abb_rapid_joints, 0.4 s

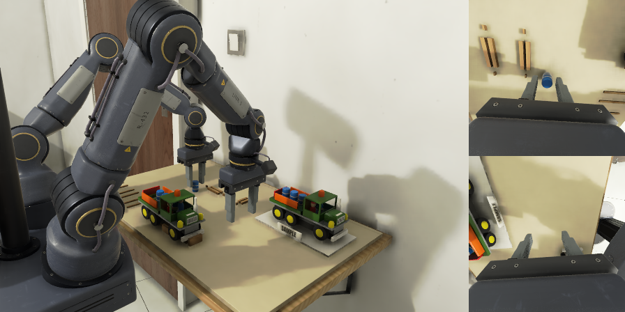R joints 7 17 5 112 -27 53 -76, 403 -259 110, 0 1 -100, -100 0 0, 60. L joints -13 48 3 87 -27 54 -56, 518 82 48, 0 0 -100, -100 0 0, 36. Torso joints 433. Base. Camera -162 -840 531, 64 69 -33, 74 -67 2
T_ROB_R: MoveAbsJ [7.2,17.4,4.9,112.3,-26.8,52.6,-75.6], vmax, fine, tool0;
T_ROB_R: g_MoveTo 60.4;
T_ROB_L: MoveAbsJ [-13.5,48.4,3.5,86.6,-27.4,53.9,-56.2], vmax, fine, tool0;
T_ROB_L: g_MoveTo 36.4;
Set_torso [433.1];
Set_base [0.0,0.0,0.0];

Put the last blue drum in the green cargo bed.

T_ROB_L: MoveAbsJ [-13.2,49.2,3.2,86.7,-27.6,53.0,-56.1], vmax, fine, tool0;
T_ROB_L: g_MoveTo 0.4;
Set_base [0.1,0.1,0.0];
